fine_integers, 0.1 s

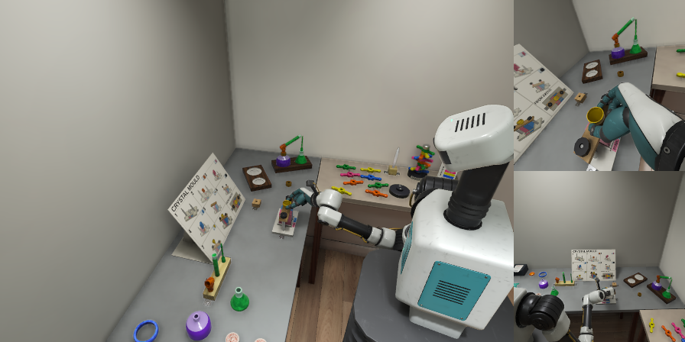R 504 -360 120, 73 27 -63, 34 -94 -2, 21, tips 16 21 124, 15 72 125, 6 44 68, -10 41 61, -21 40 55. Base. Camera 180 587 974, 37 -74 -56, -90 -43 -3
50416,-36009,11969,-26595,-4463,-12620,2149,1581,2136,12405,1479,7186,12526,645,4383,6818,-971,4093,6102,-2126,4027,5518,0,0,0

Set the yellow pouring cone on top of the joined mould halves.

50272,-36047,12367,-26595,-4466,-12623,2673,1576,1758,12417,1477,7541,12528,642,4382,6839,-988,4097,6135,-2090,4026,5513,7,-3,-2
